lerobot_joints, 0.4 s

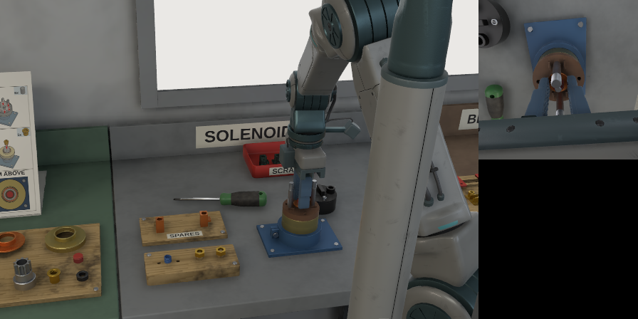R joints -45 24 -35 114 18 47 82, 487 123 97, 0 -1 -100, -99 -14 0, 23. Torso joints 497. Base. Camera -545 326 730, 88 -7 -47, -6 -100 3
{"j1.pos": -45.3, "j2.pos": 24.1, "j3.pos": -35.3, "j4.pos": 114.2, "j5.pos": 18.0, "j6.pos": 47.1, "j7.pos": 81.8, "grip.pos": 21, "t1.pos": 496.7, "forward.pos": 0.0, "left.pos": 0.0, "turn_left.pos": 0.0}

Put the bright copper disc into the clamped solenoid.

{"j1.pos": -45.8, "j2.pos": 23.3, "j3.pos": -35.7, "j4.pos": 113.8, "j5.pos": 17.3, "j6.pos": 48.1, "j7.pos": 82.4, "grip.pos": 21, "t1.pos": 496.5, "forward.pos": 0.0, "left.pos": 0.0, "turn_left.pos": 0.0}
